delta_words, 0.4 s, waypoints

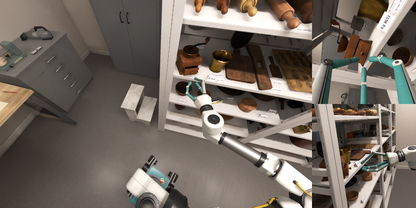R 227 535 466, -5 20 98, -14 97 -20, 27, tips 0 -20 199, 17 10 199, -17 10 199. Base. Camera 578, 0 86 51, 100 0 0

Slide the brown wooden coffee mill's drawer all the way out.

R right 3 down 8 away 56 tipaway 5 ccw 9 tipright 8t500500500i500500500m500501500 B500500500
